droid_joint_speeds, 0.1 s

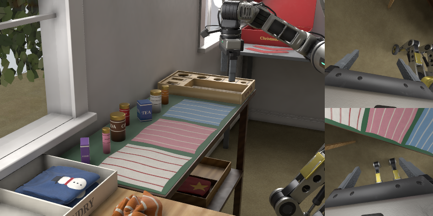R joints 119 4 -97 65 118 -98 61, 463 14 273, 0 0 -100, 0 -100 0, 110. L joints 65 131 -61 111 109 -94 -16, 158 553 192, 0 0 -100, 0 -100 0, 110. Torso joints 296. Base. Camera 820 1462 678, -9 -94 -34, -100 9 1

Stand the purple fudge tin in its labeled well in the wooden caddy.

[0.01, 0.02, 0.01, 0.04, 0.00, 0.01, 0.02, 0.00, 0.01, 0.02, 0.00, 0.01, 0.01, 0.00, -0.01, 0.00, 0.000, 0.200, 0.000, 0.00]
